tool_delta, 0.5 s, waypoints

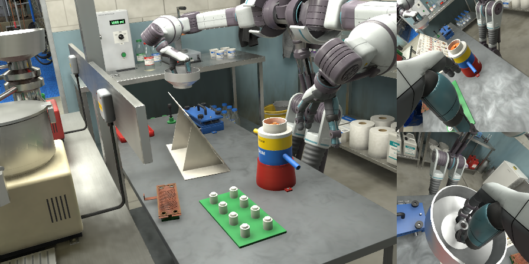R -117 408 1917, 1 100 0, 93 0 -36, 11, tips 22 40 152, 34 74 155, 8 68 153. L 301 411 1058, 0 100 0, 24 0 -97, 119, tips 21 22 147, 30 -137 149, 5 -138 150. Base. Camera 716, -3 34 94, 100 9 0

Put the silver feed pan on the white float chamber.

R424603500499499500489t503521493i497484494m500494498 L500500500500500500500t500500500i500500500m500500500 B500500500
